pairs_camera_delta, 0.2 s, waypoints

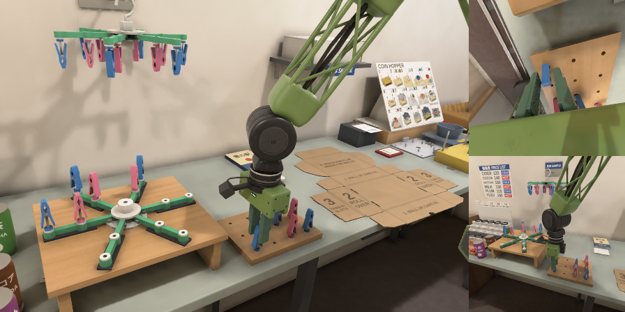R 51 177 738, -7 92 40, -53 -37 76, 25. Base. Camera 497, 7 -92 -40

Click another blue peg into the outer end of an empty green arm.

position x=-1 y=+17 z=+6 rotation rx=-0.1 ry=-0.5 rz=-0.3 | base forward=+0 left=+0 turn_left=+0.0
